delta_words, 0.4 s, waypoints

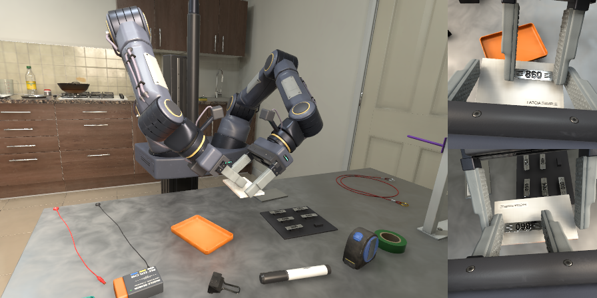R 38 224 583, 72 63 29, 37 1 -93, 44. L 48 230 572, -70 65 -29, -38 0 92, 99. Camera 342, 1 26 97, 100 -4 0

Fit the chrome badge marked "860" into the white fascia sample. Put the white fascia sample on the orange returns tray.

R left 2 down 1 away 2 tipaway 0 close 10 L left 1 up 1 away 1 tipaway 0 close 10
